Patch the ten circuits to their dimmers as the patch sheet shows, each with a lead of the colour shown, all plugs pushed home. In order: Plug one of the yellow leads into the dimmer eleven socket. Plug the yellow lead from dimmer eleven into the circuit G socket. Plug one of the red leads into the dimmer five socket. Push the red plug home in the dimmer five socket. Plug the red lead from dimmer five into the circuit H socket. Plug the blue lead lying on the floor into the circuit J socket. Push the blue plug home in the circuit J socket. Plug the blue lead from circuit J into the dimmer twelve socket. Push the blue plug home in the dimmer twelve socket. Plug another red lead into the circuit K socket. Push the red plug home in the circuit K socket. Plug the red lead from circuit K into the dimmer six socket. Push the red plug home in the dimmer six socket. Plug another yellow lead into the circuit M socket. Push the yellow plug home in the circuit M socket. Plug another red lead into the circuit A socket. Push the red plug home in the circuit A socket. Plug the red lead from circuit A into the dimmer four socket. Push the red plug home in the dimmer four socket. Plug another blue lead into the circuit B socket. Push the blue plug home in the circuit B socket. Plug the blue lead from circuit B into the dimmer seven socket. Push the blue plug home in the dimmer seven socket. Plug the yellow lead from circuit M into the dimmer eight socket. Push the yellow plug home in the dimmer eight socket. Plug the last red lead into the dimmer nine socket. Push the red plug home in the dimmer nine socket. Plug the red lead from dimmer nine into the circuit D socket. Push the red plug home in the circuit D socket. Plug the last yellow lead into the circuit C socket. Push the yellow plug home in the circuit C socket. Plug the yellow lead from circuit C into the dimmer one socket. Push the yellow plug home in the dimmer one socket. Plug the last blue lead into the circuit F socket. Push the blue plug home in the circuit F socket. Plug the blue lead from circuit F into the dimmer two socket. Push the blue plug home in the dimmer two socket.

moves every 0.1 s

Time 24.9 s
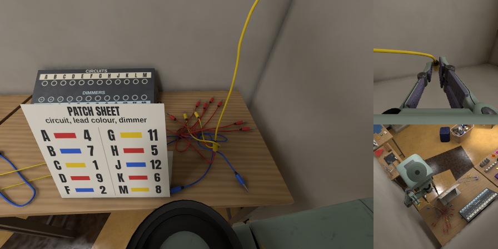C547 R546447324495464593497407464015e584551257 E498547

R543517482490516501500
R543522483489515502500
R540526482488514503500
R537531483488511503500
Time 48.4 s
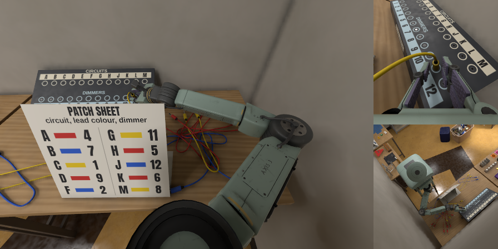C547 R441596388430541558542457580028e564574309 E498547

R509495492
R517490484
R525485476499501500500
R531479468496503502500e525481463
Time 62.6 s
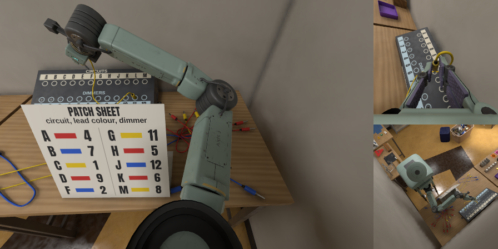C547 R402552385436550558538454580015e521566335 E498547

R488519512504498511500
R491516509503499506500
R494512506501500502500
R497506503500500501500
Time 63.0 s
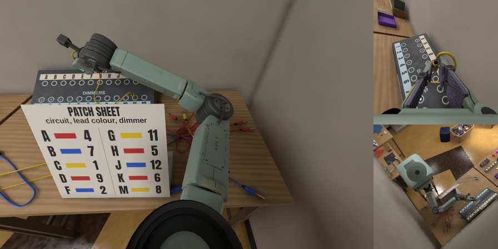C547 R397560390428537559542455579015e521576336 E498547

R499503502
hold
hold
hold
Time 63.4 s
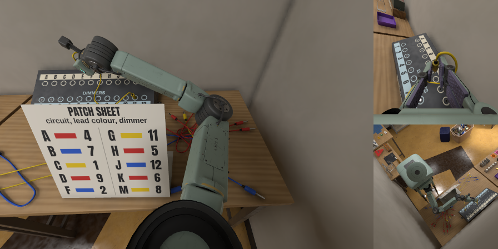C547 R397560391428537559542455579015e520577336 E498547

R500503502501500500500
R500507504502500500500
R500513507502500500500
R499517510502500500500
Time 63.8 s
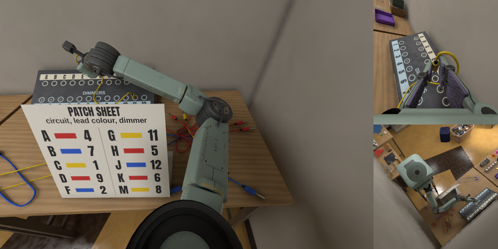C547 R397565393428536560542453578015e521579336 E498547

R499520513502500500500
R499522513502500500500
R500522513
R500519512
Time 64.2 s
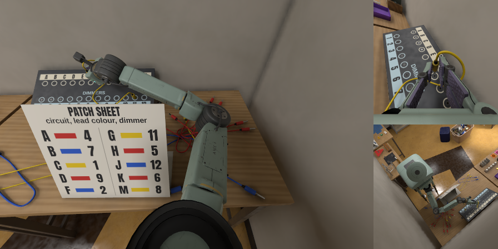C547 R397574399428534561542452577015e521585335 E498547

R500516509
R500512506
R500510505
R500509505
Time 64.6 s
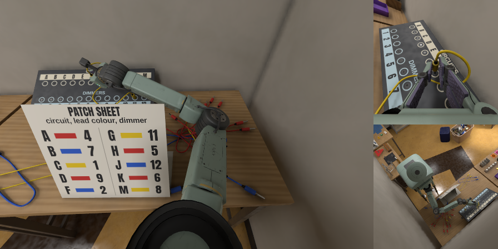C547 R397579402428534561542452577015e520588335 E498547

R500510506
R501512507
R502513507
R503516509500501499500
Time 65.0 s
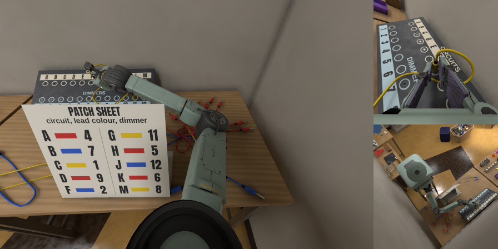C547 R397583404427533560542451577015e520591335 E498547

R502516509
R502519511
R501518510
R502517510
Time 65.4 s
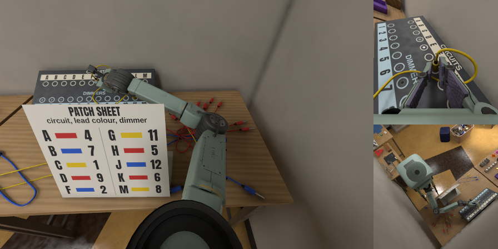C547 R397585406427531560542451576015e520594335 E498547

R501518510
hold
hold
R501511506
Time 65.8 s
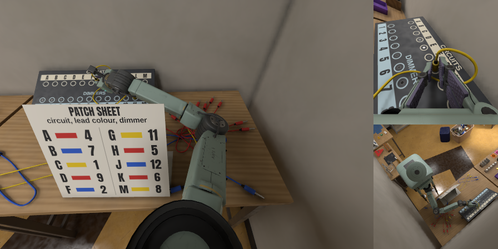C547 R397586406426530560542451576015e521595335 E498547

R501506503
R500503501
R500501500498501498514
hold
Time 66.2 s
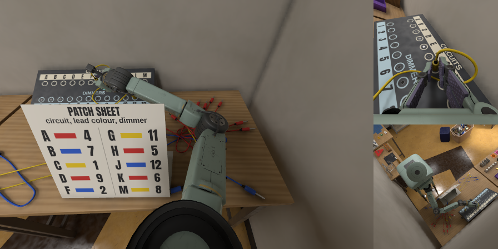C547 R397585405428534561542451577017e520593334 E498547

hold
hold
hold
R500499500
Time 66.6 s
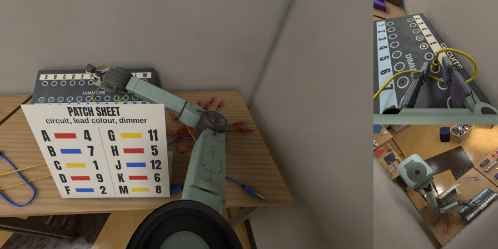C547 R397585405428534561542451577029e520592334 E498547

R501499499
R504498497
R508496493
R515491486499499500500
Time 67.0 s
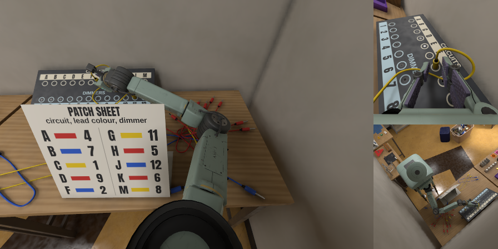C547 R399584403428534560542452577029e522592334 E498547

R521485480
R526476474502497498500
R527470470507494495500
R523469471513491491500
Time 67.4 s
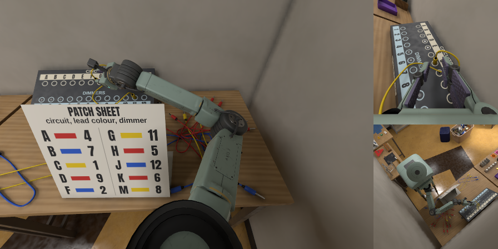C547 R409575392427534559536447576029e534588330 E498547

R519471474518489488500
R517475477521488488500
R517477479522488488500
R518480480522489487500
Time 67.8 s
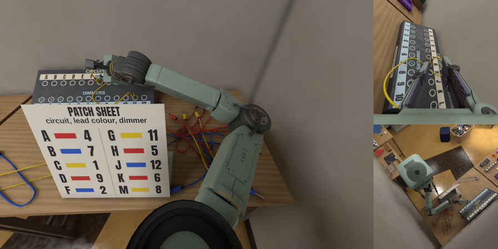C547 R417563382423531556513422561029e545577325 E498547

R519482480522490487500
R518486483521491486500
R518490485521492484500
R518493486520492483500
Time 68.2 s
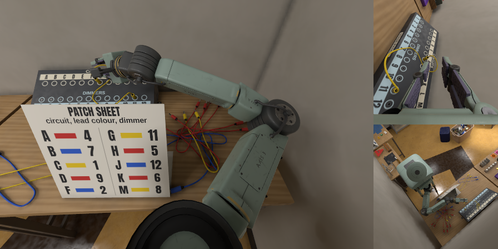C547 R425557374422530555487406532029e556567317 E498547

R519495486519491482500
R519498488517491482500
R519500489517491481500
R520502489516491480500
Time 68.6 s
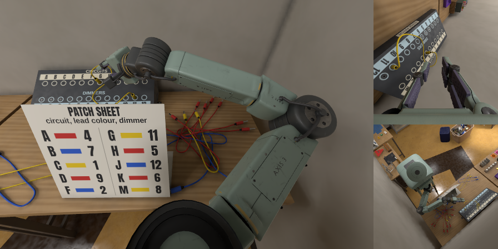C547 R435556367425538554454411499029e563557307 E498547

R520504489514491479500
R521507490513489479500
R521510491512488479500
R522513492511487478500
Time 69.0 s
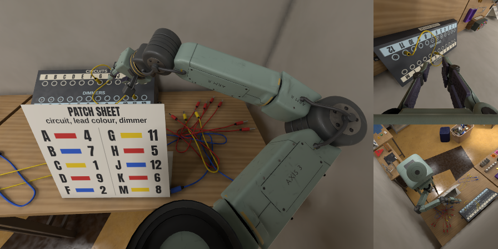C547 R443559363430549551433429477029e567552300 E498547

R523515491509486478500
R524517491507485478500
R523520492505484479500
R523524493504482479500
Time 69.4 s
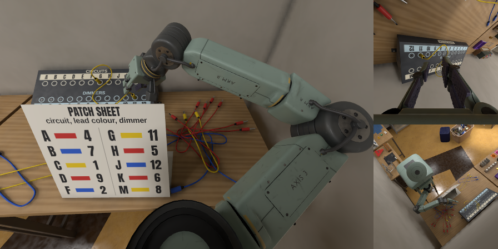C547 R454567359439568541423460451029e570553297 E498547

R523526493502481480500
R523530493500481481500
R522534494499481483500
R521540495497484485500
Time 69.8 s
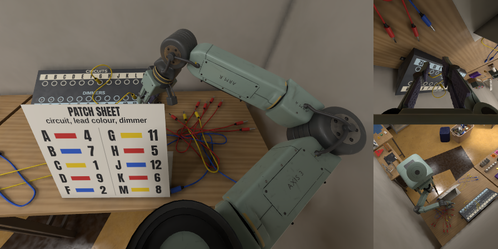C547 R464581355450583525432480430029e570557298 E498547

R518543495494488487500
R513539496494492490500
R507532498496494493500e498504504
R503523499498496496500
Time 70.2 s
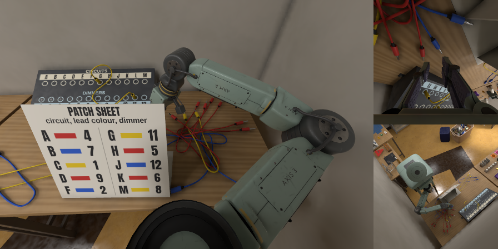C547 R469597354459590512439483423029e570561300 E498547

R502514499498498497500
R501508499499499498500
R500504500
hold
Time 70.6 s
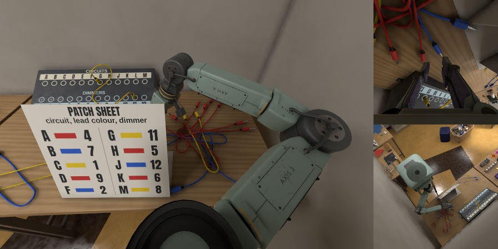C547 R469600354460591511439483422029e569562301 E498547

hold
hold
B501494500
B504485501
B506477501
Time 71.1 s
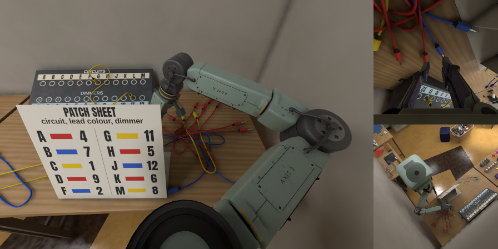C547 R469600354461591511439483422029e568562301 E498547

B506475501
B505479501
B503487501
hold
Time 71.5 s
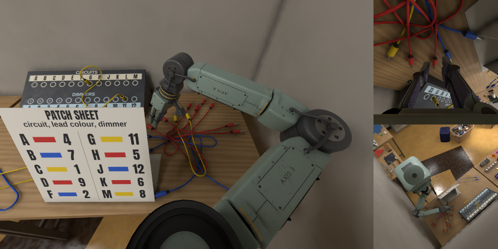C547 R469600354460591511439483422029e569562301 E498547

hold
hold
hold
hold
hold
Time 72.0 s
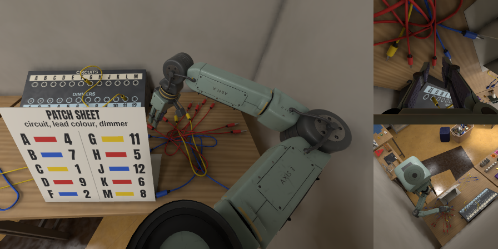C547 R469600354460591511439483422029e569562301 E498547

R497503502500501503500
R494506503501503506500
R493508504502504508500
R493508504502505511500
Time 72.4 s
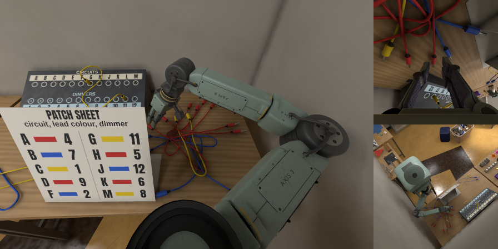C547 R467602355454588514438480424029e571566300 E498547

R494509504502506513500
R495510504502506512500
R494513504502505511500
R493515504502504509500
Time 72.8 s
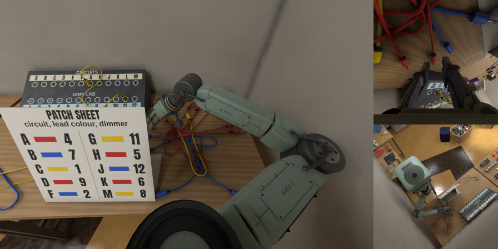C547 R465606357442579520436471429029e574578295 E498547

R494518504501503505500
R496519503
R497516502
R498510501
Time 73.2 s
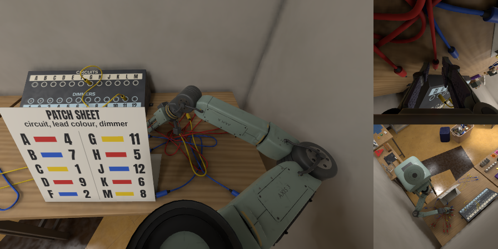C547 R463614358438575523436468430029e575584294 E498547

hold
hold
R500503500500500500472
hold
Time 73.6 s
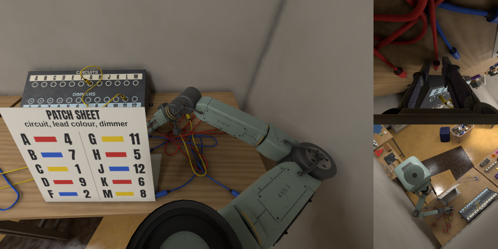C547 R463615359438574524435469430028e575585294 E498547

R499503500
hold
hold
hold
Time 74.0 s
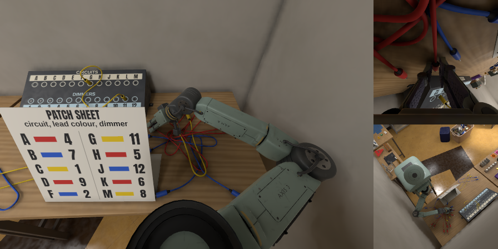C547 R462615359438575524436469430015e575585294 E498547

hold
hold
hold
hold
R500496499
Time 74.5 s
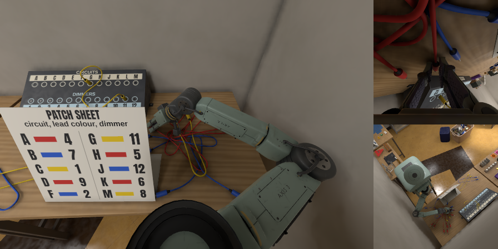C547 R462615359438574524436469430015e575585294 E498547

R501490499498500499500
R503479498497500499500
R507470495495500498500
R511460491491501497500
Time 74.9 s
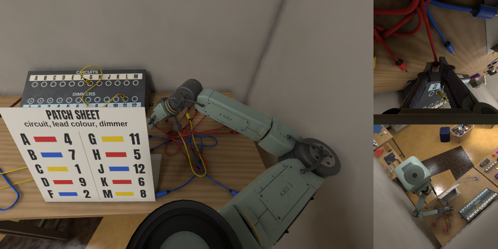C547 R464607357439577521435467432015e574579295 E498547

R515455487487503496500
R518455485484503495500
R519455483482503494500
R521454482480504494500e493461501
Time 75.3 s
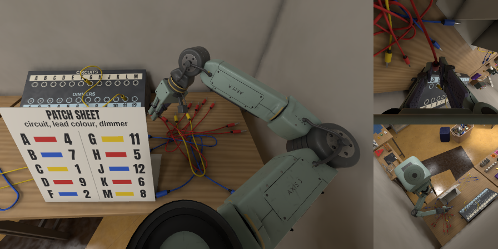C547 R470590352444583508430459442015e573565296 E498547

R521454482480504494500
R522455482481505495500
R522455482481505497500
R522454482481505500500e497479494
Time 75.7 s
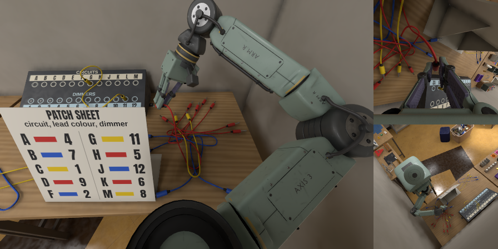C547 R481567343450585485423448463015e571552295 E498547

R521453482482505502500e498481492
R521452482484505505500e501487490
R520450483485505508500e503492489
R520450484487505510500e504494489
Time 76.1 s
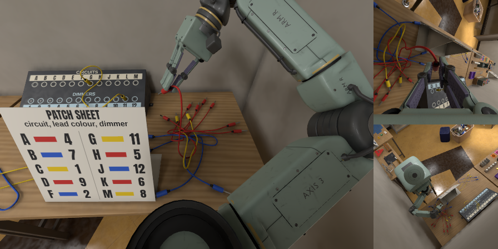C547 R490546335442576470425436482015e571545290 E498547

R519449485488505512500e505497489
R517450486489504514500e505499490
R516450487490504515500e504500492
R515448487490504516500e504500491
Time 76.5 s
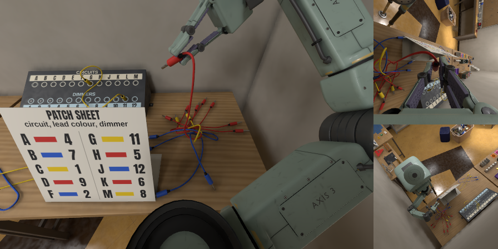C547 R496527329428560464437422497015e573544286 E498547

R514448488491504517500e504500492
R512448489492504517500e503500493
R512448491492504516500e502499493
R511446491492504516500e500495496
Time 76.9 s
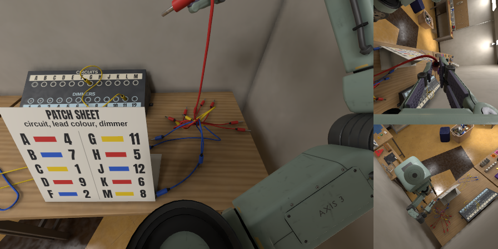C547 R503501323413533464461409512015e574543282 E498547

R509445492493504516500e499494496
R508444493493504515500e497492498
R507444494493504514500e496488498
R505443496493504512500e492483498
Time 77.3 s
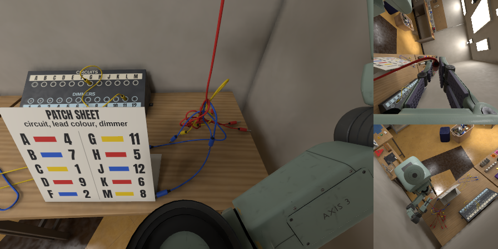C547 R507479320406512467480404522015e573538281 E498547

R504444497494504511500e490483501
R502446498495504510500e488486509
R502451499495504508500e486488513
R501459500495504505500e485488512
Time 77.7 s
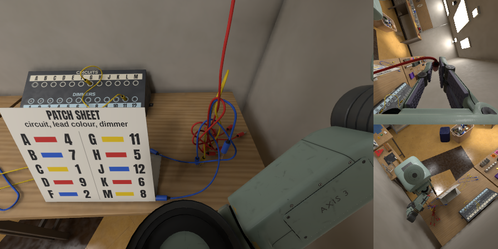C547 R508453319404494473497405531015e567531284 E498547

R500468501496503504500
R499477500498502503500
R500486500499501502500
R500492500499501501500e496499505
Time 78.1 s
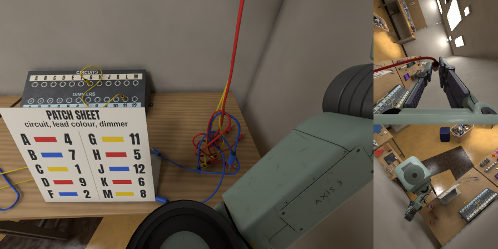C547 R508442319403489477502406534015e562526287 E498547

Re497502506
R500499501
hold
hold
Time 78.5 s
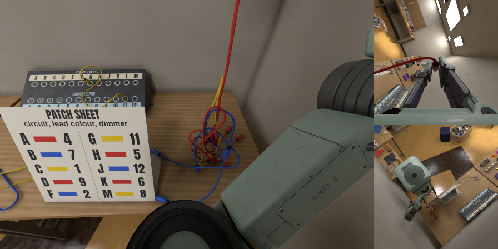C547 R508441319403488477503406535015e561526288 E498547

hold
hold
hold
hold
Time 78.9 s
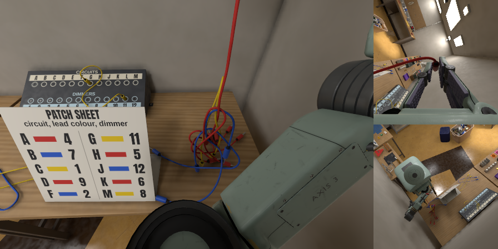C547 R508441319403489477503406535015e561526288 E498547

hold
hold
R500519500500500496500
R500539500501500493500
R501546500501500495500
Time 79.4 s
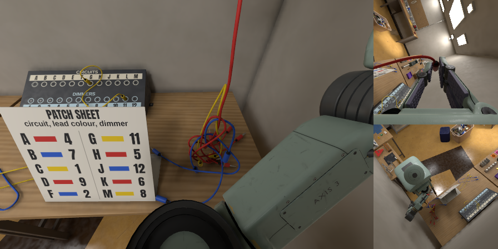C547 R508449319403493477498406534015e565531287 E498547

R501543500e523533493
R500526500e514520494
R500501500500500501500e502502499
R500449500498500508500e481472508
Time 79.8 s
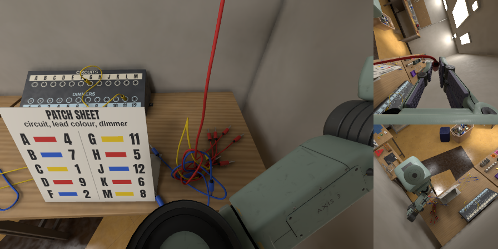C547 R508461319403495477497406534015e571540285 E498547

R500407500496500515500e461449513
R498427498497500513500e469460508
R499474498498500506500
R502534502501500495500
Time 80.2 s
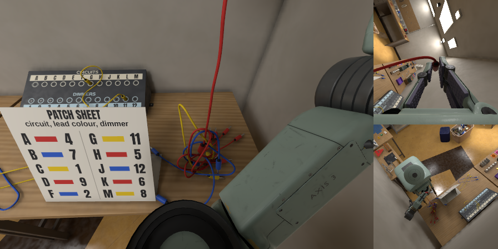C547 R508434319405480477511408537015e561526289 E498547

R502576502504500485500e530537491
R501562501503500487500e522527491
R500518499501499495500
R498455499498500509500
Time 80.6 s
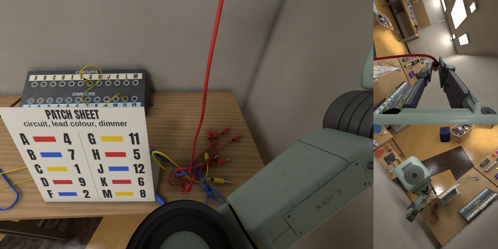C547 R509456319403493477498406534015e569536286 E498547

R499407500494500521500e468460511
R500423499495500518500
R500472499498500508500
R502530502502500492500
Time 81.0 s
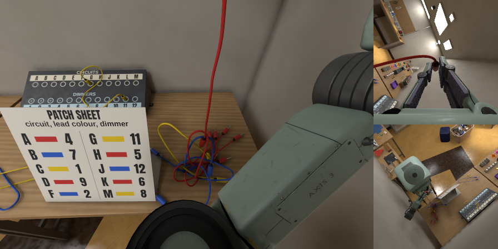C547 R508429319406473477517409538015e559525290 E498547

R501569502505500478500e517517491
R501555500504500482500
R501514499502500494500
R498453500497500514500
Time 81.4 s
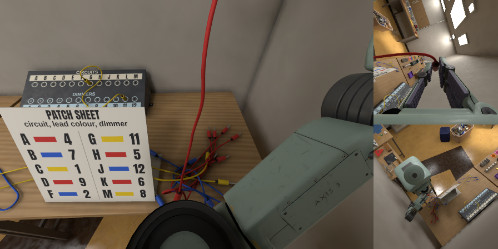C547 R509448319403493477498406534015e564529287 E498547

R498405500492500531500e478480510
R500424499493500526500e485485505
R502470500
R504494502498500505500
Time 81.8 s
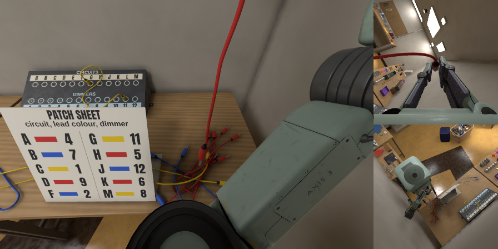C547 R508421319409464478525412540015e558523290 E498547

hold
hold
hold
hold
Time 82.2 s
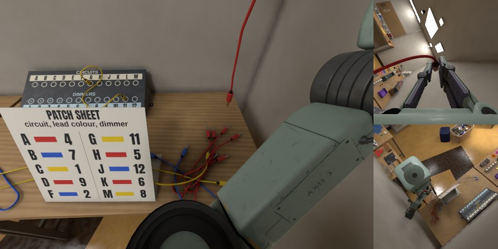C547 R509421319410461478528413541015e558524290 E498547

hold
hold
hold
hold
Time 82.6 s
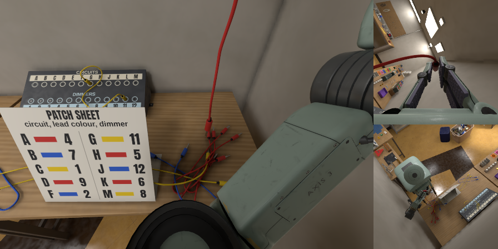C547 R509421319410461478528413541015e558524290 E498547

hold
hold
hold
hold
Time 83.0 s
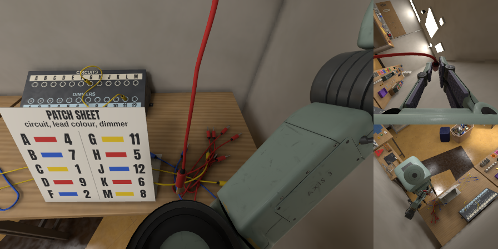C547 R509421319410461478528413541015e558524290 E498547

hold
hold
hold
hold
